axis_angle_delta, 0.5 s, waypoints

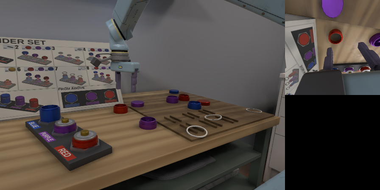R 677 154 94, 0 1 -100, -93 -36 0, 60. Base. Camera 73 430 206, 83 -51 -21, -52 -85 2

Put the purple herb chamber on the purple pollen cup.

position: -0.8 -11.4 -1.5; rotation: 0.00 0.00 1.00 55.1
